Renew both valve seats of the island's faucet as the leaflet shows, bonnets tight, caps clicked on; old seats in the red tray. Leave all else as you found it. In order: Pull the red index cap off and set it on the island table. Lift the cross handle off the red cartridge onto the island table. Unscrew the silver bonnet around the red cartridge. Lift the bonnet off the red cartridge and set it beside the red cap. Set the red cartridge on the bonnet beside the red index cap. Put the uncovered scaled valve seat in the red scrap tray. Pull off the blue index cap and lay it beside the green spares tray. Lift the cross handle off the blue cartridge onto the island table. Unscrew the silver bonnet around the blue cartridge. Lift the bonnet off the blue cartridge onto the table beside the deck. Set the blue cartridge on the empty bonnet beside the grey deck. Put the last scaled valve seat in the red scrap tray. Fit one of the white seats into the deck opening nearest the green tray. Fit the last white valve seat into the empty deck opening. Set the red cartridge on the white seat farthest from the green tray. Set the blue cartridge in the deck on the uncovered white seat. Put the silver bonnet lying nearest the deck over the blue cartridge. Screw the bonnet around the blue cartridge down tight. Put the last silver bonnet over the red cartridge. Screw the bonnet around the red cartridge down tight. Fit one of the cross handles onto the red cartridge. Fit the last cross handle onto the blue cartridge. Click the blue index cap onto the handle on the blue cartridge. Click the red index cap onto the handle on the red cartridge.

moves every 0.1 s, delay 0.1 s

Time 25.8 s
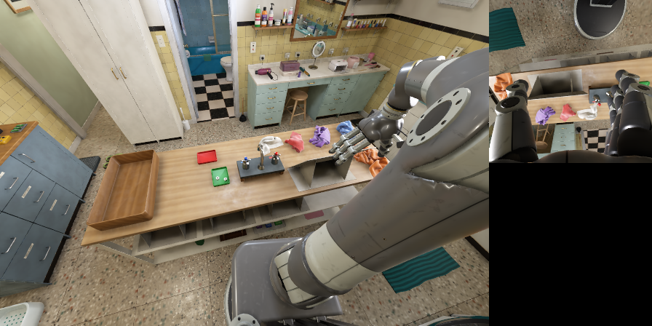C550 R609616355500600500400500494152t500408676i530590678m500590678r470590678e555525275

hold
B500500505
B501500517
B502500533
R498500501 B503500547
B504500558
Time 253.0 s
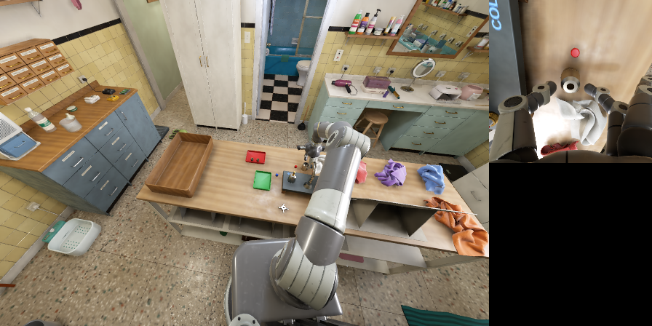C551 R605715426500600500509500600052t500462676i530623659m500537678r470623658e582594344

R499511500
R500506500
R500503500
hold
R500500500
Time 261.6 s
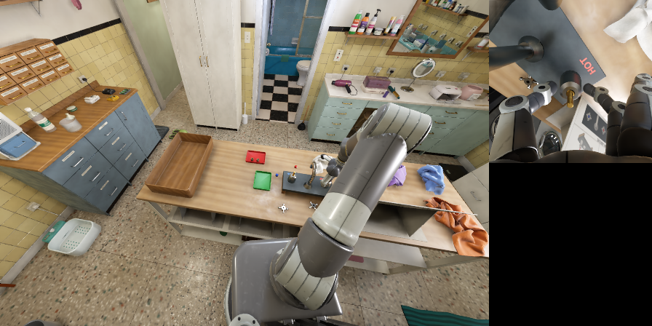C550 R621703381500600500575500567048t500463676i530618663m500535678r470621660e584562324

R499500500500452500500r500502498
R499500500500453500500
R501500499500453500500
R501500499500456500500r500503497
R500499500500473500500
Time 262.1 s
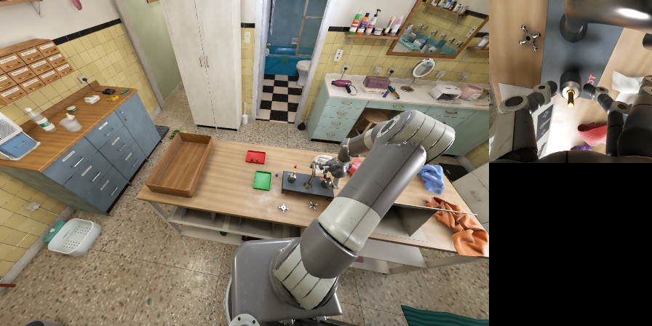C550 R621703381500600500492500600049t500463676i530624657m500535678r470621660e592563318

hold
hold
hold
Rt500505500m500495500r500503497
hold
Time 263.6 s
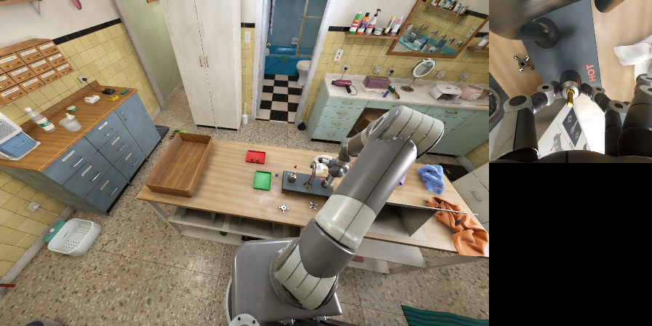C550 R621702381500600500558500582035t500470676i530616664m500528678r470612668e588562321

R500500500500547500500i500492505r500499501
R500500500500547500500i500492505r500499500
R500500500500547500500i500492505r500499501
R500500500500546500500i500492505r500499501
R500500500500546499500i500493504r500496502e486501510
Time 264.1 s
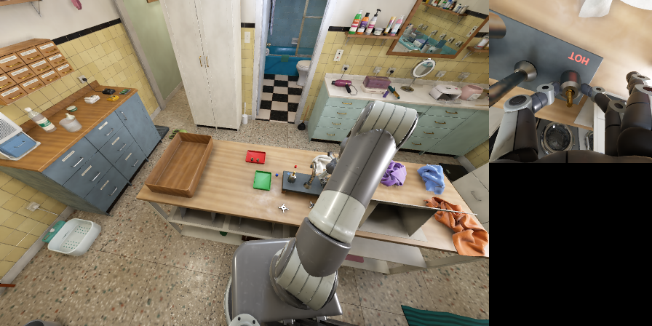C550 R621702381500600500600500503035t500470676i530605672m500528678r470608670e580562327

R500500501500543499500r500499501
R500500501500527500500
hold
Ri500498501
hold
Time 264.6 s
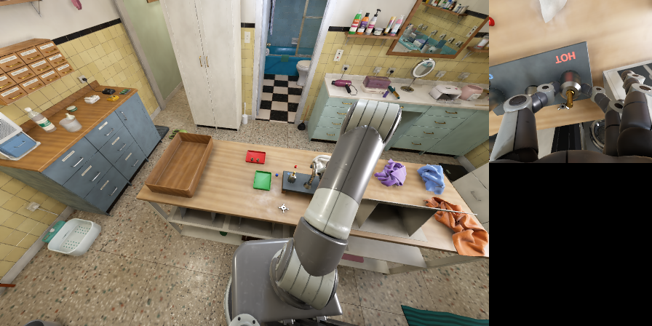C550 R621702381500600500588500453035t500470676i530599675m500528678r470606672e574562331

Rt500511497m500484495
Rt500504499i500501500m500494499r500501500
R500500500500498500500t500499500i500501499m500501500r500499500
R500500500500496500500t500498500m500502500r500499500
R501500500500492500500t500497500m500503500r500499501
R500500500500476500500t500496500m500504500r500498502
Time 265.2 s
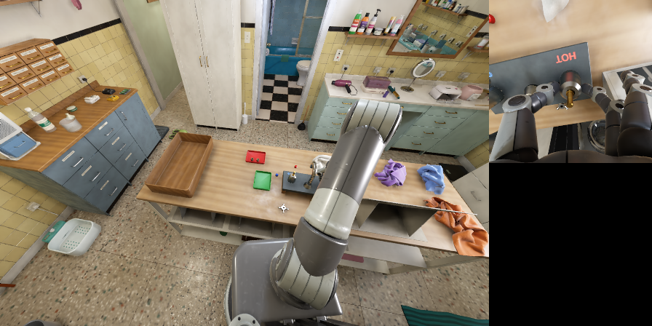C550 R621702381500600500590500457039t500468676i530598675m500530678r470605672e574562331

R500500500500459500500t500495500i500513493m500504500r500510494
R500500499500453500500i500519489r500510493
R500500500500452500500t500498500i500518489r500516488
R500500500500452500500i500512491
R500500500500453500500i500507494r500509492
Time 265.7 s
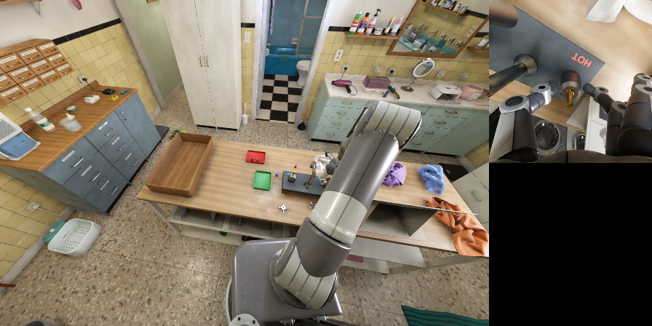C550 R621702381500600500594500535048t500463676i530617663m500534678r470617664e581562326

R500500500500453500500i500505496
R500500500500452500500i500505496r500504497
R500500500499452501500i500505496e518503488
R500500499499453500500
R500500500500453500500i500502498
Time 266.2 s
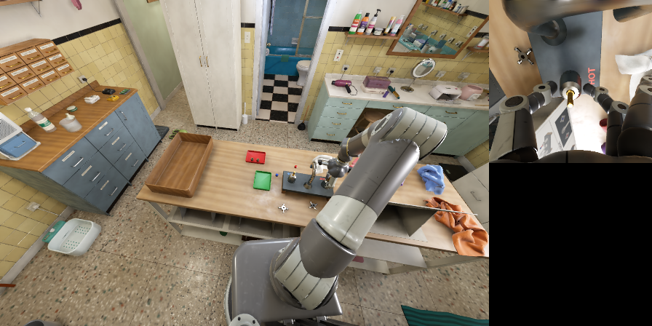C550 R621703381500600500527500596048t500463676i530623658m500535678r470625657e589563320

R499500500500456501500
R500499500500474500500
R501500500500492500500
hold
hold
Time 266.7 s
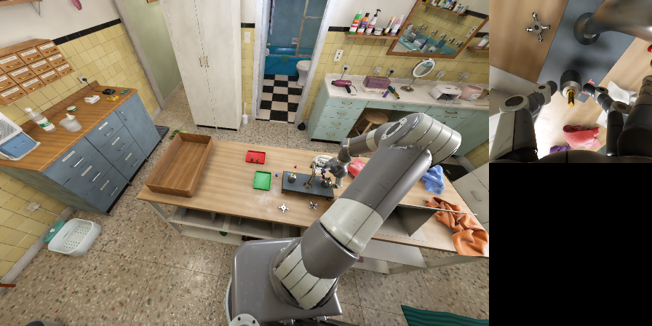C550 R621703381500600500476500597048t500463676i530625657m500535678r470625657e594564316

Rt500504500m500495500
Rt500505500
R499500500500501500500t500505500m500495500
R499500500500503500500t500505500m500495500
R500500500500505500500t500505500m500499500
R500500500500509500500t500502500m500496499
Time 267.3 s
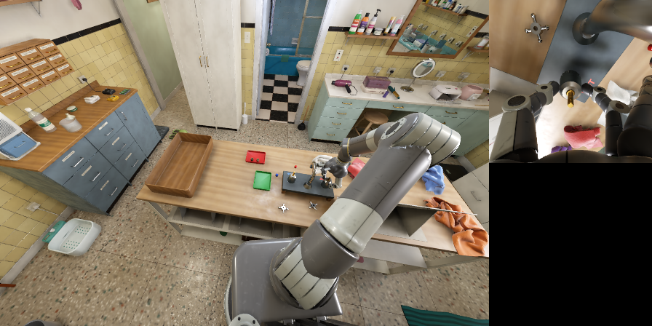C550 R621703381500600500479500598039t500468676i530625657m500530678r470625657e594564317

R500500500500525500500t500506498i500496504m500488496r500496503
R500500500500540500500t500511496i500493506m500480493r500493506
R500500500500546500500t500513496i500493506m500478493r500493506
R500499500500547500500t500513496i500492506r500492506
R500499500500547499500i500492506r500492506e487497508
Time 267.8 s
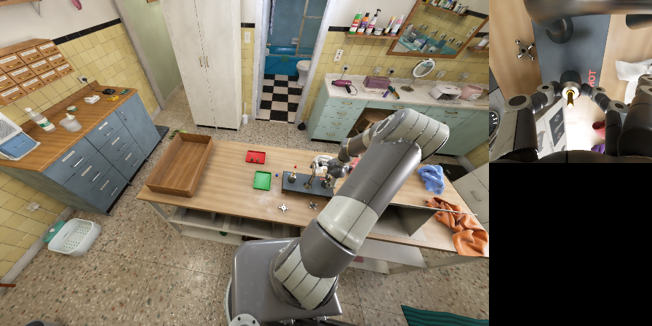C550 R621703381500600500533500594035t500470676i530619662m500528678r470619662e590563320

R500499500500547499500i500492506r500492506
R500499500500547500500i500492505r500492505
R500499500500547500500i500492505r500492505
R500499500500547500500i500493504r500493504
R500499500500546500500i500492504r500492504
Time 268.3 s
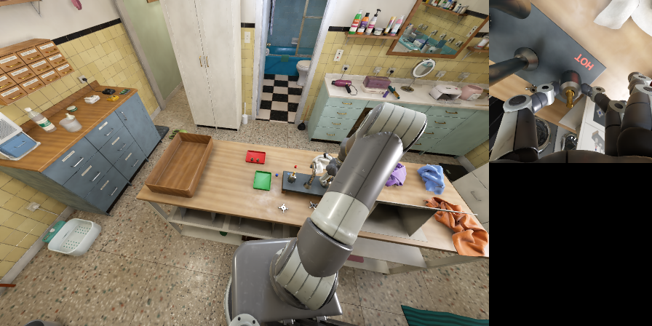C550 R621703381500600500595500530035t500469676i530607670m500528678r470607670e582562326

R500499500500546499500
R500499500500544499500i500494503r500494503
R500499500500527500500i500494503r500494503
hold
hold
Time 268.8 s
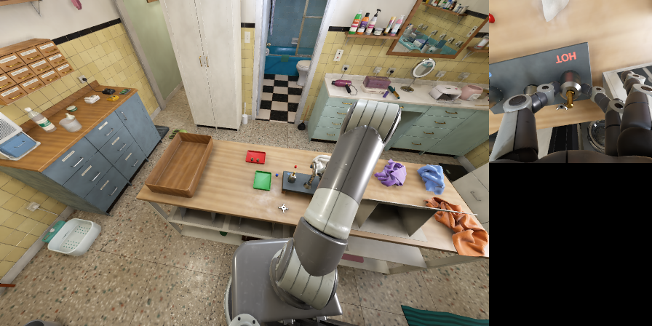C551 R621703381500600500589500454035t500469676i530598675m500528678r470597675e574563331

Rt500510497i500499500m500484495r500499500
R500499500500499500500t500503499i500501500m500495499r500501500
R500499500500497500500t500499500i500502499m500501500r500502499
R500499500500492500500t500498500m500502500
R500500500500476500500t500497500m500503500
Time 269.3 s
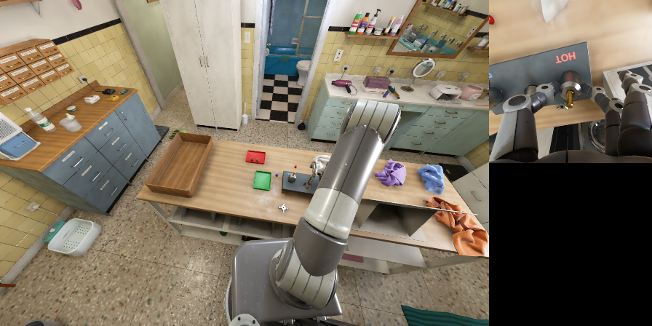C550 R621703381500600500590500455037t500468676i530596676m500529678r470596676e574563331

R500500500500460500500t500496500m500504500
R500500499500453500500t500495500i500514492m500505500r500514492
R500500499500452500500t500497500i500519489m500503500r500517490e518499487
R499500500500452500500i500519488r500516490
R500500500500452500500i500515489r500514490
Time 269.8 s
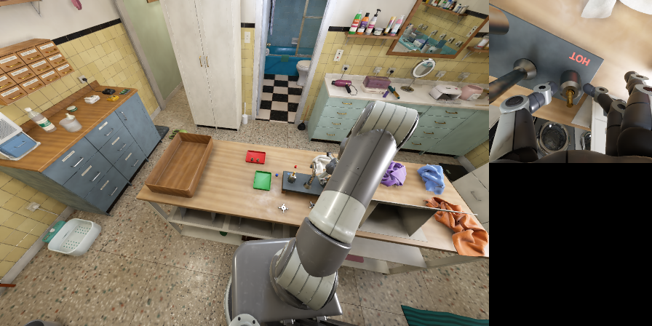C550 R621703381500600500597500526048t500463676i530607670m500535678r470606670e581562326

R500500500500453501500i500510492r500511492
R500500500500453501500i500507494r500509493
R500500500500452500500r500506495
R500500500500452500500i500502498
R499500500500453500500
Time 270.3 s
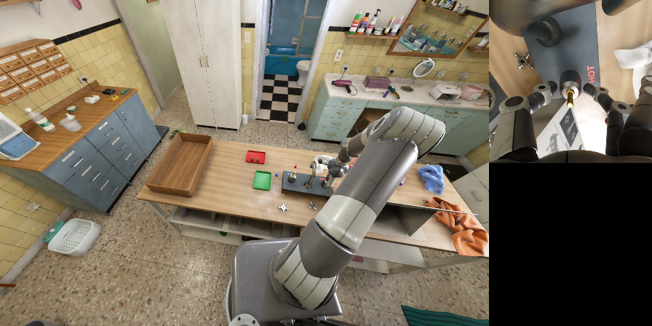C550 R621703381500600500536500593049t500463676i530623658m500535678r470623658e589562320

R500500500500457500500
R500500500500474500500
R500500500500491500500
hold
hold
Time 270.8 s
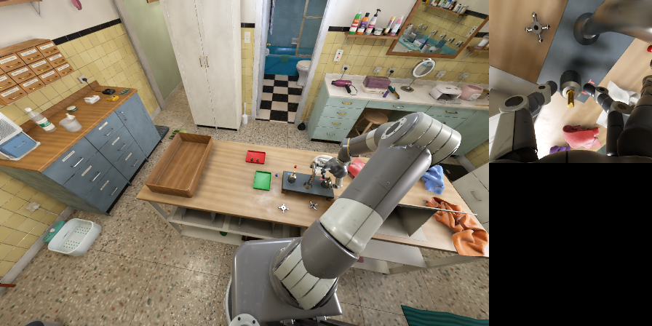C550 R621703381500600500475500597049t500463676i530624657m500535678r470624657e594564317

Rt500504500m500495500
R500500500500502500500t500505500
Rt500505500m500494500
R500499500500502500500t500505500m500494500
R500499500500505500500t500505500m500500499
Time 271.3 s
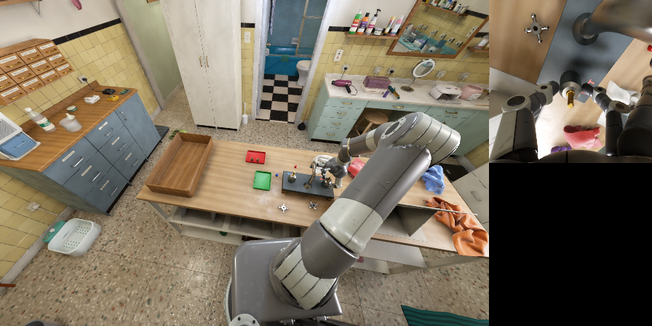C550 R621703381500600500478500597040t500467676i530624657m500531679r470624657e594564317

R500500500500510500500t500504499i500499501m500492498r500499501
R500500500500525500500t500509497i500495505m500484495r500494505e496499503
R500500500500540500500t500512496i500493506m500477493r500493506
R500500499500546500500t500512496i500492506m500479493r500492506
R500500499500547500500t500513496i500492506m500478493r500492506
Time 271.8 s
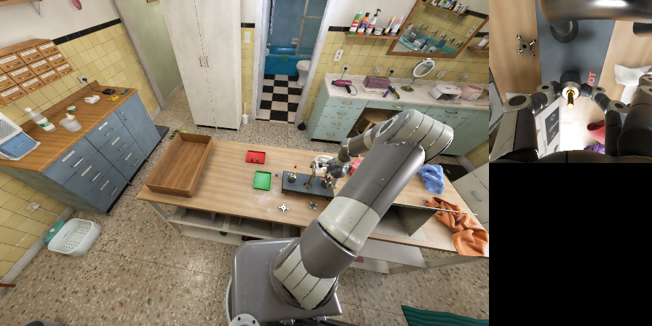C550 R621703381500600500525500597036t500469676i530619662m500528678r470619662e591563319

R500500499500547500500i500492506r500492506
R500499500500547500500i500492505r500492505
R500500500499547500500i500492505r500492505
R500500500499546500500i500492505m500479493r500492505
R499500499500546500500i500492505r500492505
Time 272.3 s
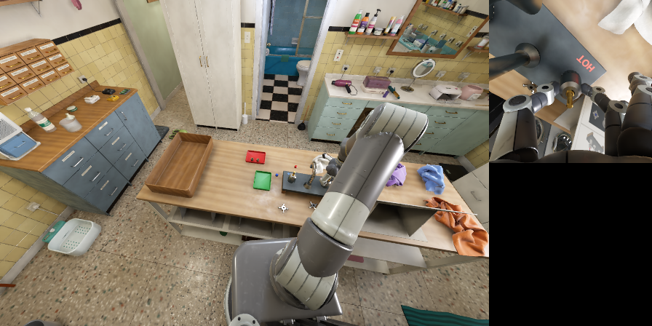C550 R621703381500600500592500539035t500469675i530607670m500528678r470607670e583562325

R499500499500547499500i500492505r500492505e487499508
R500500500500547500500i500494503r500492504
R500500500500543500500
R500499500500526500500
R500499500500509500500i500497501r500498501
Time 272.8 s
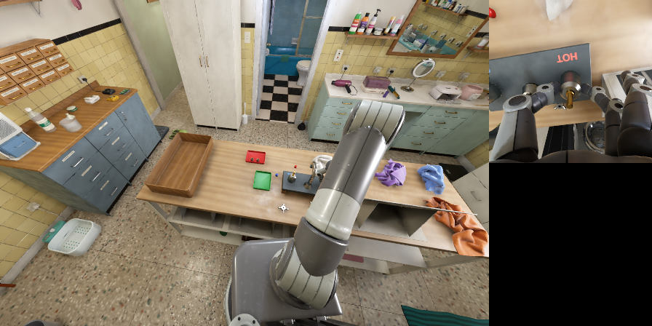C550 R621703381500600500590500457035t500469675i530598675m500528678r470596676e576562330

hold
hold
R500499500500499500500t500510497m500484495
R500499500500498500500t500503499i500501500m500494499
R500500500500497500500t500499500m500501500r500501500
